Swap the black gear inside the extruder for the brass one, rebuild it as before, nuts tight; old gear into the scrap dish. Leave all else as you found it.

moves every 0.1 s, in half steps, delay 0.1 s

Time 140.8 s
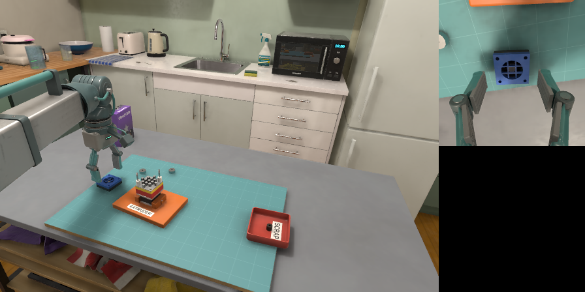C528 R428604410500600500457500410063e427547385

hold
R500508500
R501516499500502500500
R501526499
R501534499
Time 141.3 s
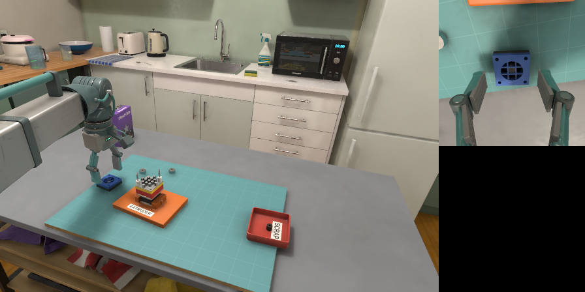C528 R428606410500600500457500410063e427549385

R500532500
R500528500
hold
hold
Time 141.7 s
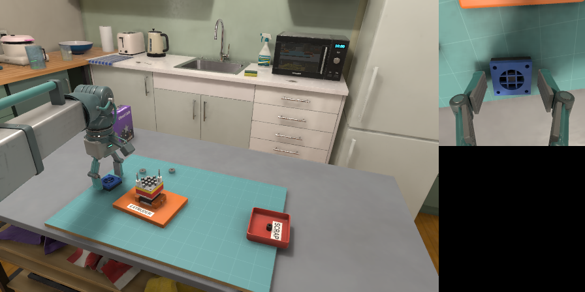C528 R428611410500600500456500410063e427553385

hold
hold
R500500500500500500479
hold
hold
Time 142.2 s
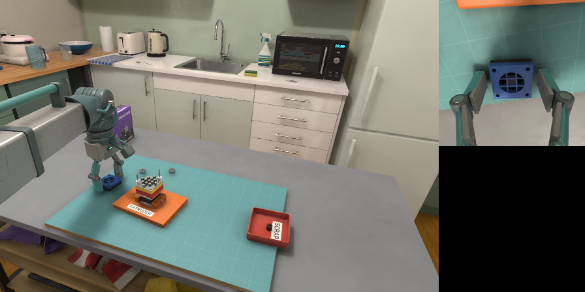C528 R428612410500600500456500410063e427554385

hold
hold
hold
hold
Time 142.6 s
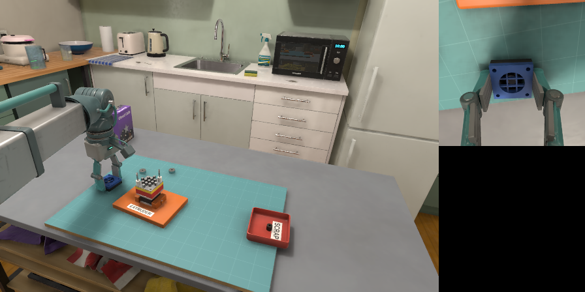C528 R428612410500600500456500410047e427554385

R500500500500500500493
R500498500500500500504
R500488500
R500474500
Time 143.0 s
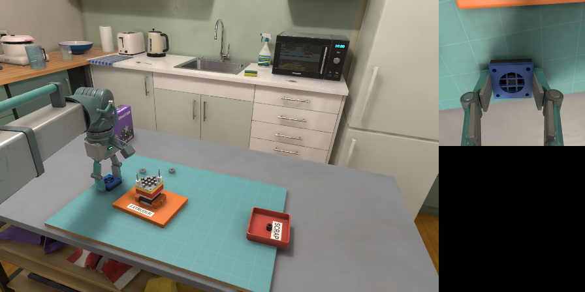C528 R428611410500600500456500410047e427553385

R506446497
R513422493
R531400483
R549392469
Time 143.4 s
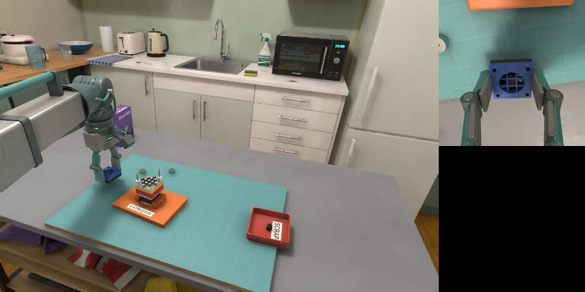C528 R430600409500600500456500410047e428544384

R573400456
R592414445
R608434437500498500500
R613448434
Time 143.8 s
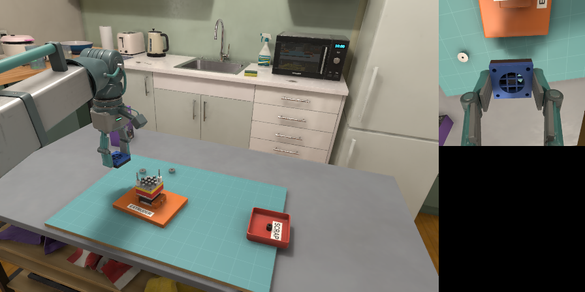C528 R441587402500600500456500410047e436534379

R609464436
R597480443
R570500459
R543512475
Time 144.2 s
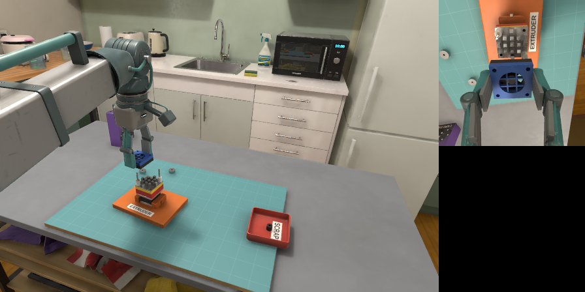C528 R460581391499600500457500410047e454528367

R520516488
R508512494
hold
hold
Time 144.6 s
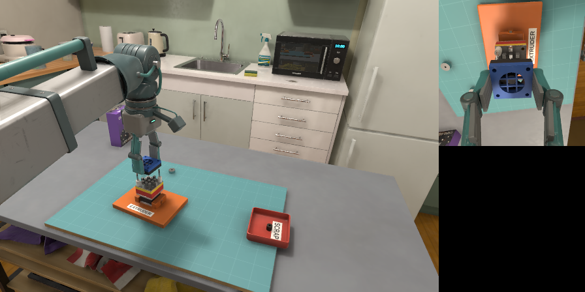C528 R462583390500600500457500410047e456530366

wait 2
R501502501
R501506501
R501510501
R500514500
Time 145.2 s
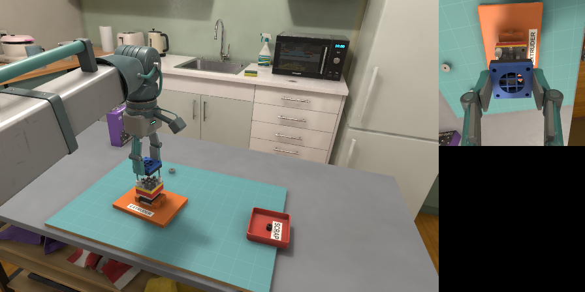C528 R462584390500600500457500410047e456531366

R500514500
R500514500
R500514500
R500514500
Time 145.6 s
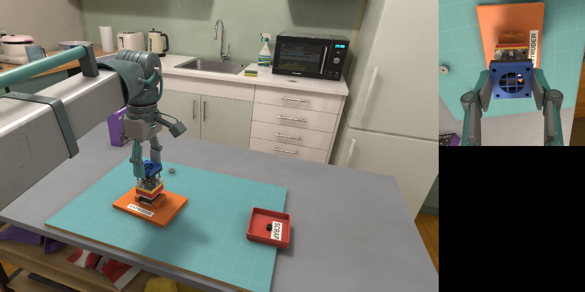C528 R462587390500600500457500410047e456533366

R500514500
R500514500
R500514500
R500514500
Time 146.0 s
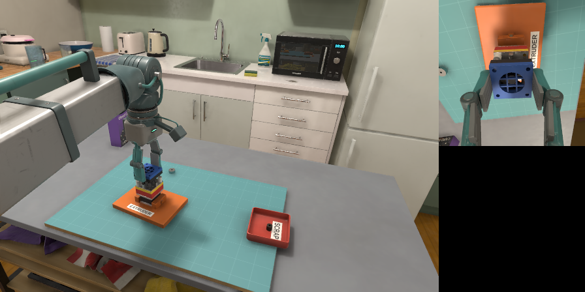C528 R462589390500600500457500410047e456535366

R500514500
R500514500
R500512500
hold
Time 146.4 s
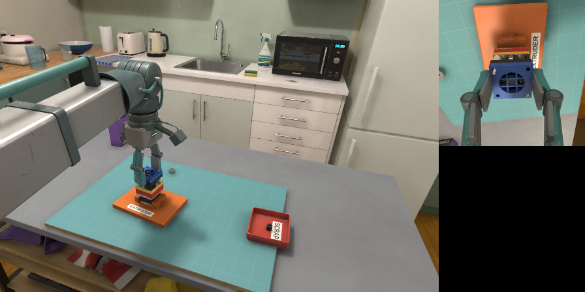C528 R462591390500600500457500410047e456536366

hold
R500500500
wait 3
R500500500500500500516
hold
hold
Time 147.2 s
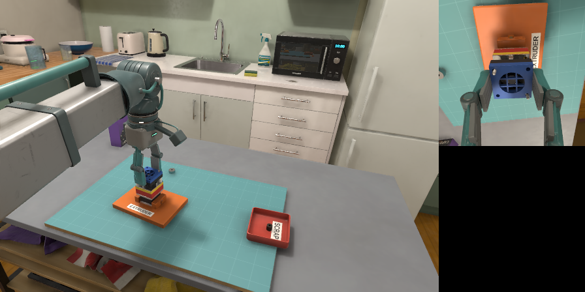C528 R462591390500600500457500410048e456536366

hold
hold
hold
hold
R500492500
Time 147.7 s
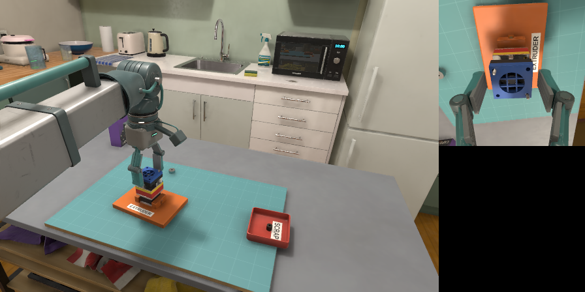C528 R462591390500600500457500410063e456536366

R499480501
R497462509500496500500
R492448520500488500500
R481460548500472500500
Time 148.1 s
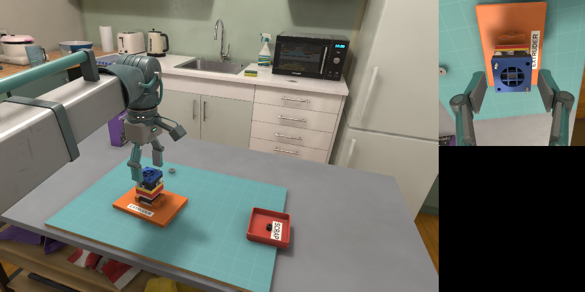C528 R462586391500600500459500409063e455532367

R467484580500456500500
R456514605499446499500
R450534621500442500500
R450550624500438500500
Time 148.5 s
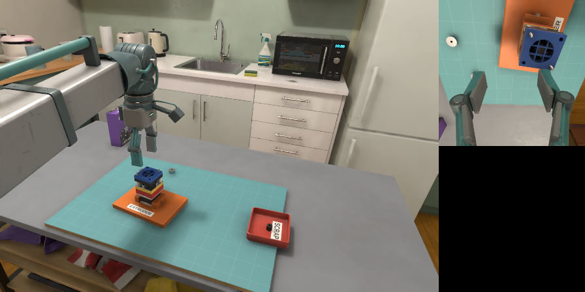C528 R456586406500600500484500401063e451532382

R451564620500434500500
R461578598500440500500
R469586573500450500500
R481578546501464501500
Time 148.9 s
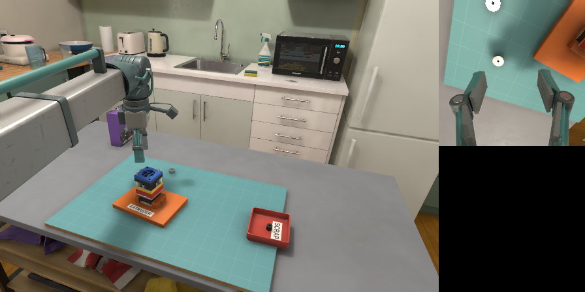C528 R449597423500600499518499402063e445542398

R489560523501474501500
R496538510
R497520503501492499500
hold
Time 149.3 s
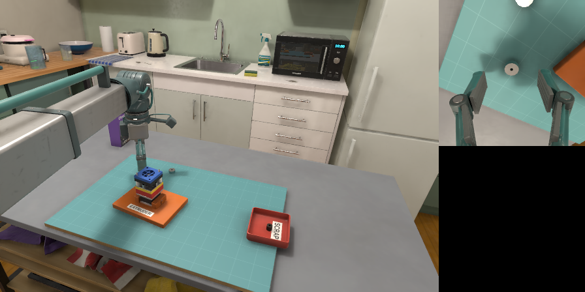C528 R448605426500600500529500404063e444548401

R500504500500498500500
hold
hold
hold
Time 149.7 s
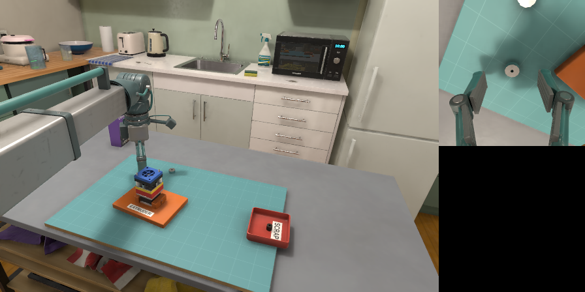C528 R448606426500600500530500405063e444549401

R500510500500500500473
R500522500
R500530500
R500532500
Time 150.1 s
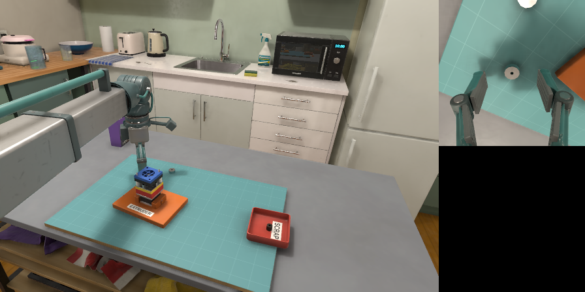C528 R448608426500600500530500405054e444551401

R500522500
hold
hold
hold
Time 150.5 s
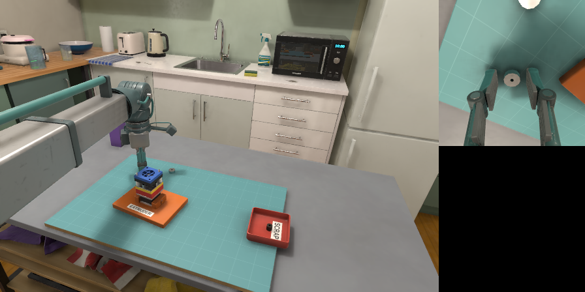C528 R448611426500600500530500405036e444554401

hold
hold
hold
R500500500500500500478
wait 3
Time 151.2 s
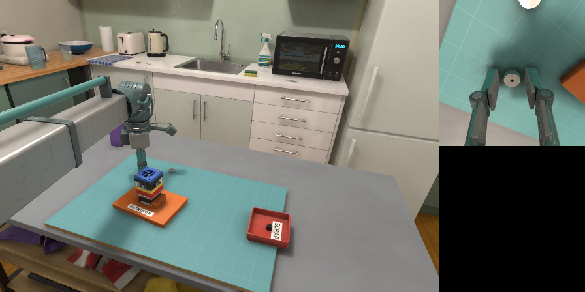C528 R448611426500600500530500405028e444554401

hold
hold
R500494500500498500493
R500482500500494500504
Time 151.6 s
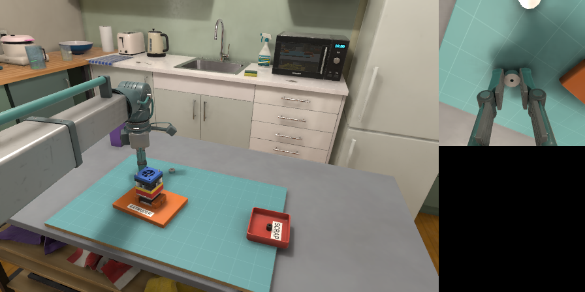C528 R448611426500600500530500405019e444554401

R500460497500488500500
R504434493500478500500
R512410479500470500500
R525394460500460500500
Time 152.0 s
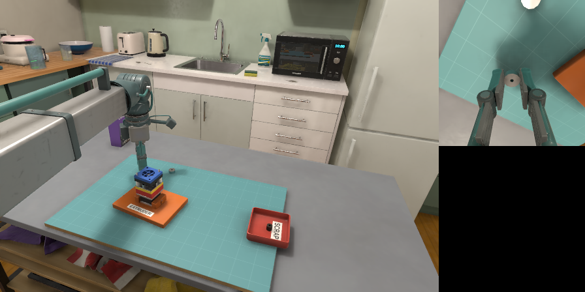C528 R449602425500600500540500408019e444546400

R539394437500452500500
R551408416500444500500
R562426399500444500500
R567440387500446500500
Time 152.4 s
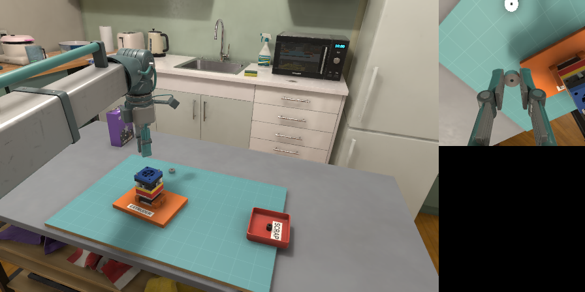C528 R456587413500600500564500423019e451532388

R566458389500450500500
R562472399500452500500
R550492420499458499500
R532508447499470499500
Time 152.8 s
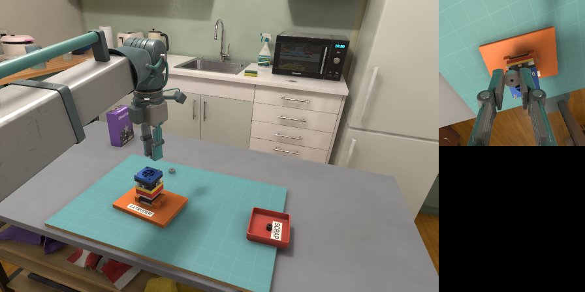C528 R465581397500600501581501441019e457528375

R517516471499482499500
R508514486500490500500
R506510494
R503504497500498500500
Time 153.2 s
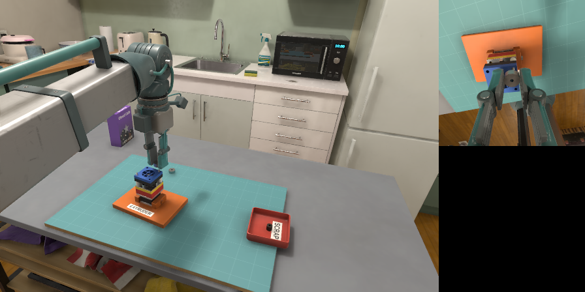C528 R468583392500600500587500450019e460529369

R500502500
hold
hold
hold
R500502500
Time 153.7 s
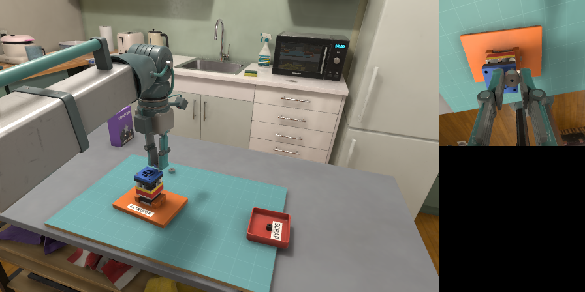C528 R468583392500600500587500451019e461530369

R500506500
R500510500
R500512500
R500512500
R500512500
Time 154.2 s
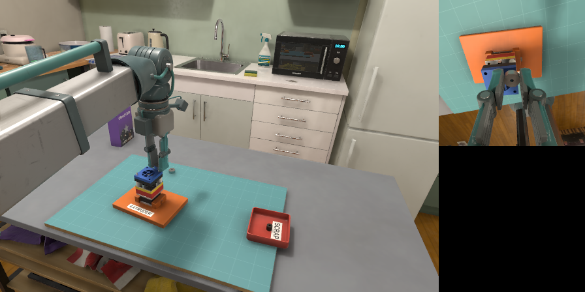C528 R468585392500600500587500451019e461531369

R500512500
R500514500
R500500500
hold
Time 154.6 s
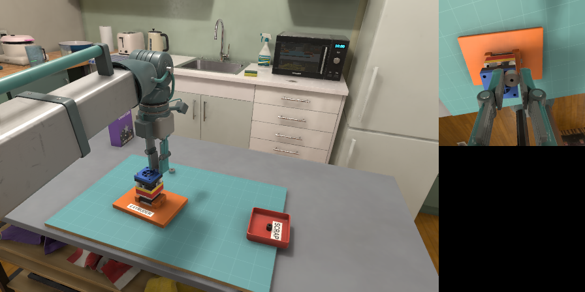C528 R468586392500600500587500451019e461532369

hold
hold
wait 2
R500500500500546500500
R500500500500594500500
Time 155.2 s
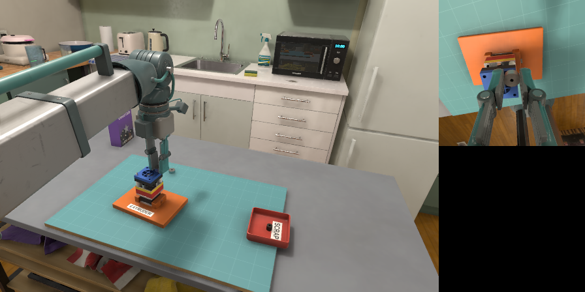C528 R468586392500600500587500451019e461532369

R500500500500630500500
R500500500500642500500
R500500500500648500500
R500500500500650500500
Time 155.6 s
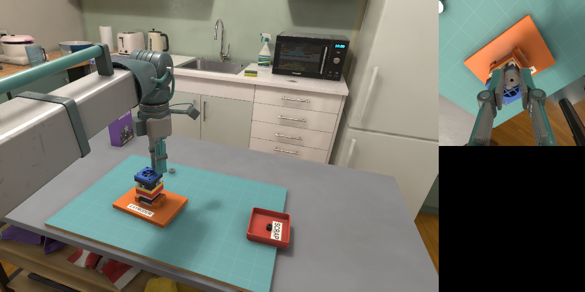C528 R468586392500600500535500406019e461532369

R500500500500650500500
R500500500500650500500
R500500500500650500500
R500500500500650500500
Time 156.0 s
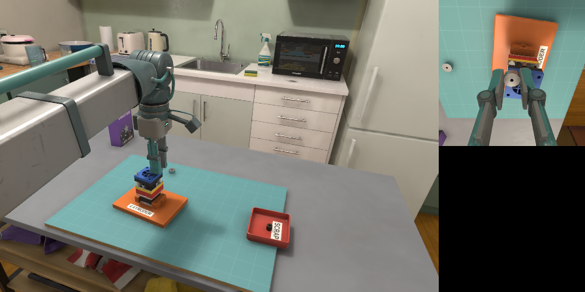C528 R468586392500600500454500411019e461532369

R500500500500650500500
R500500500500650500500
R500500500500650500500
R500500500500650500500
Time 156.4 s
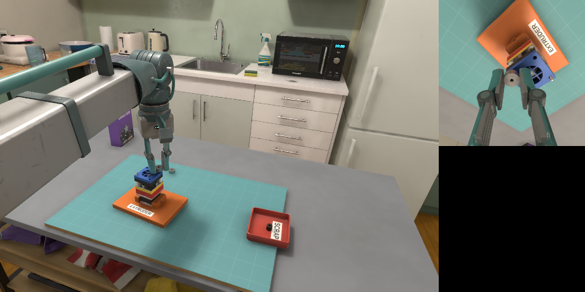C528 R468586392500600500403500474019e461532369

R500500500500652500500
R500500500500652500500
R500500500500650500500
R500500500500650500500
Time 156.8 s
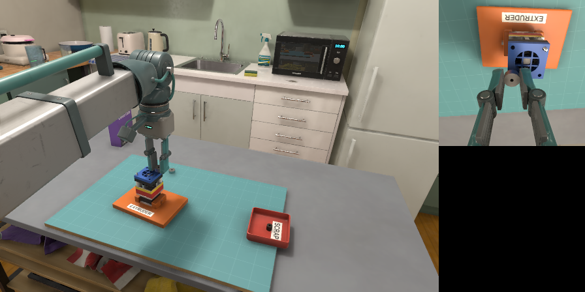C528 R468586392500600500416500555019e461532369

R500500500500650500500
R500502500500652500500
R500502500500652500500
R500502500500650500500
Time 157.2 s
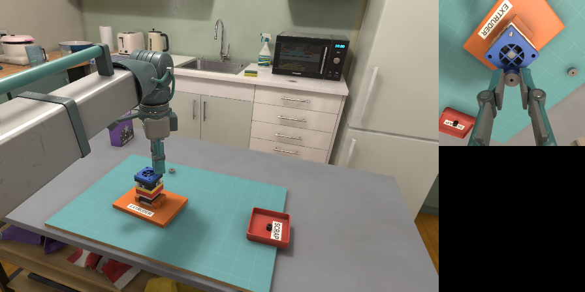C528 R468586392500600500474500597019e461532368

R500502500500650500500
R500502500500650500500
R500502500500650500500
R500502500500650500500
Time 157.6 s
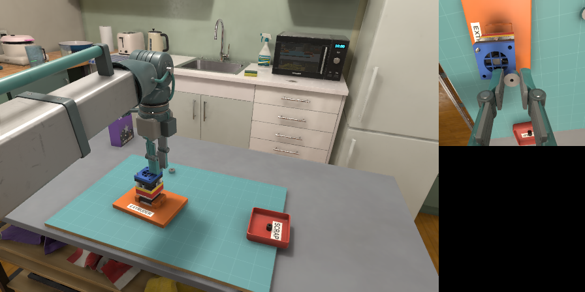C528 R468586392500600500563500578019e461532368

R500502500500650500500
R500502500500644500500
R500502500500604500500
R500502500500560500500
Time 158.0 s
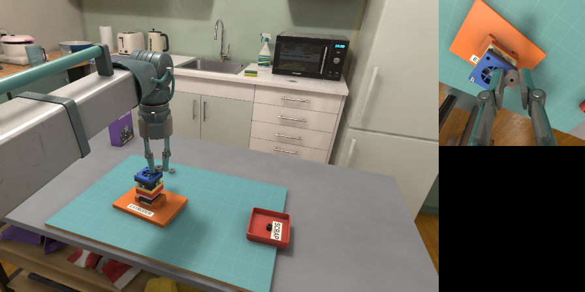C528 R468586392500600500600500508019e461532369

hold
hold
hold
hold
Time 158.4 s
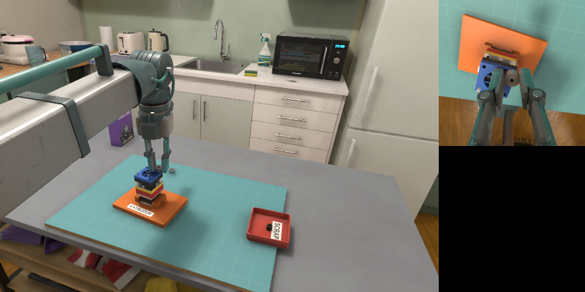C528 R468586392500600500600500490019e461532369

hold
R500502500500490500510
R500502500500474500509
R500502500500436500500
R500502500500398500500
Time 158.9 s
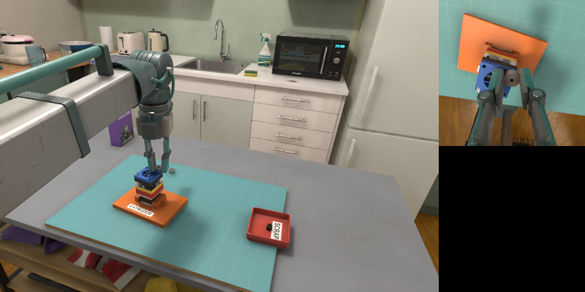C528 R468586392500600500600500498021e461532368

R500500500500370500500
R500500500500358500500
R500500500500354500500
R500500500500352500500
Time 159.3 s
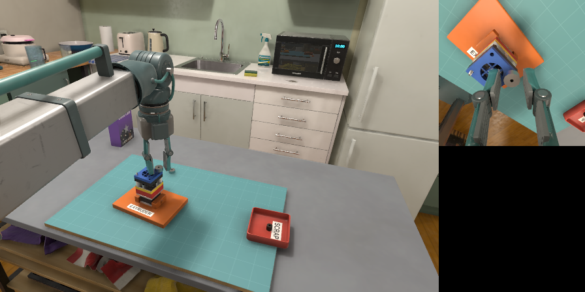C528 R468587392500600500578500562028e461532368

R500500500500352500500
R500500500500352500500
R500500500500352500500
R500498500500352500500
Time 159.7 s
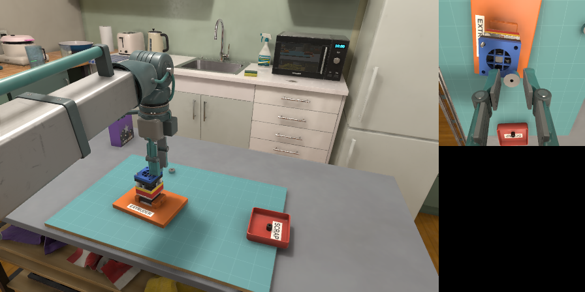C528 R468587392500600500518500598028e461532368

R500498500500352500500
R500500500500352500500
R500500500500352500500
R500500500500352500500
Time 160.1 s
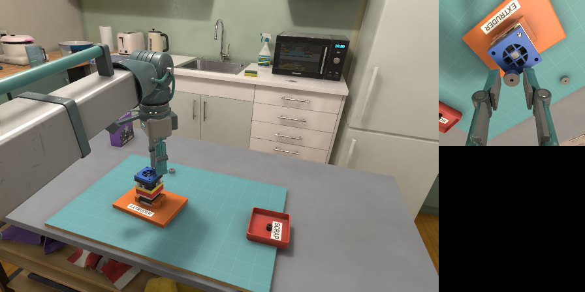C528 R468586392500600500440500580028e461532368

R500500500500352500500
R500500500500352500500
R500500500500352500500
R500500500500352500500
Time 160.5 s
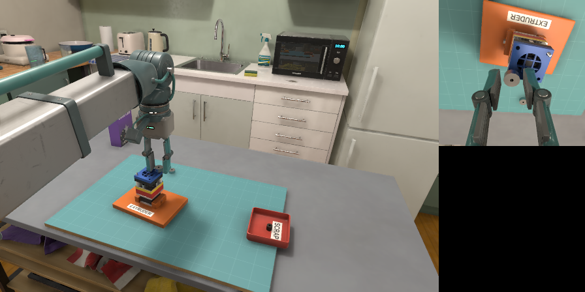C528 R468586392500600500401500510028e461532369

R500500500500352500500
R500500500501352499500
R500500500501352499500
R500500500500350500500
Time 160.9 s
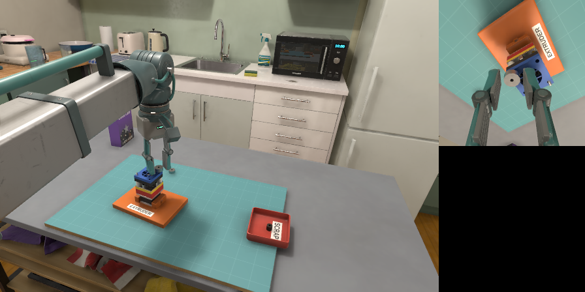C528 R468586392500600500432500426028e461532368

R500500500500350500500
R500500500500352500500
R500500500500352500500
R500500500500352500500
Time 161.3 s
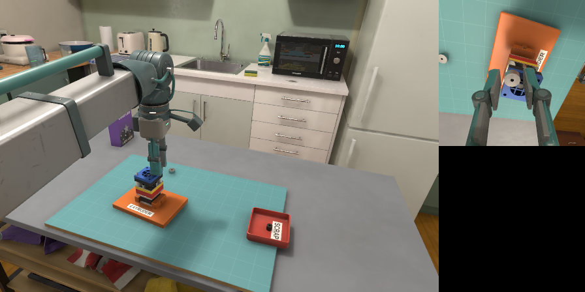C528 R468586392500600500508500400028e461532369

R500500500500352500500
R500500500500360500500
R500498500500398500500
R500500500500442500500
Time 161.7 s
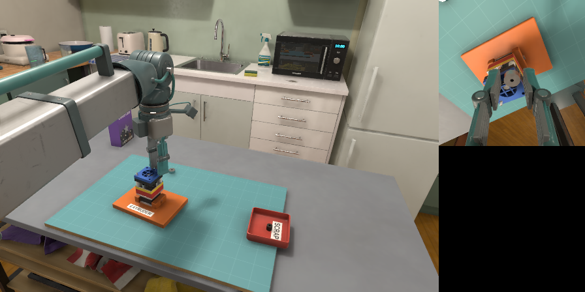C528 R468586392500600500572500430028e461532369

hold
R500500500
hold
hold
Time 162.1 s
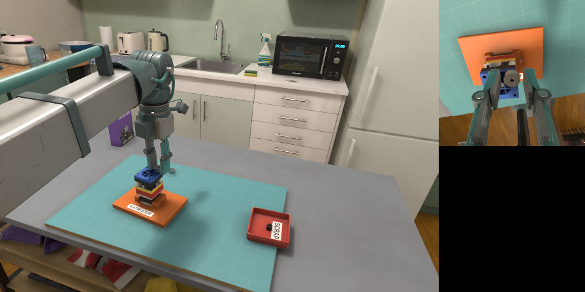C528 R468586392500600500587500450028e461532369

hold
R500500500500500500486
hold
hold
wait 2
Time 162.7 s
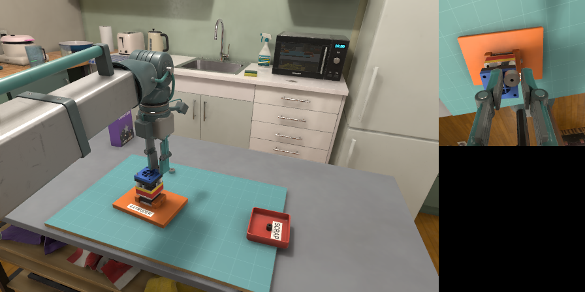C528 R468586392500600500587500450019e461532369

hold
hold
R500500500500500500494
R500500500500524500500
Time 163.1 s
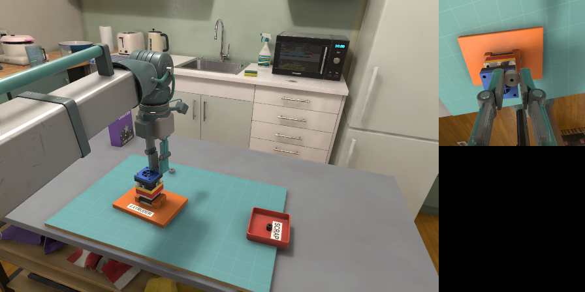C528 R468586392500600500587500450019e461532369

R500500500500568500500
R500500500500610500500
R500500500500636500500
R500500500500646500500
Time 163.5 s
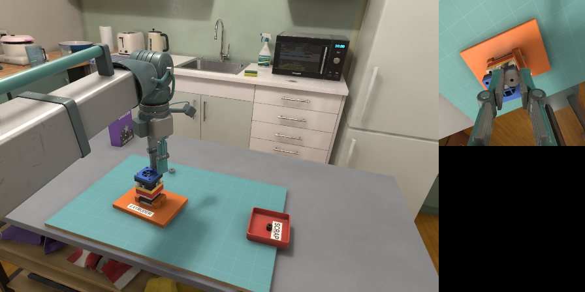C528 R468586392500600500562500421019e461532369

R500500500500648500500
R500500500500650500500
R500500500500650500500
R500500500500650500500
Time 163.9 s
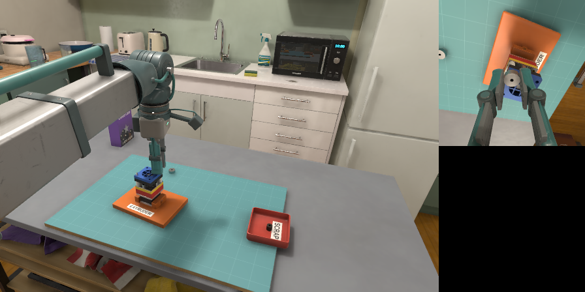C528 R468586392500600500484500401019e461532369

R500500500500650500500
R500500500500652500500
R500500500500652500500
R500500500500650500500
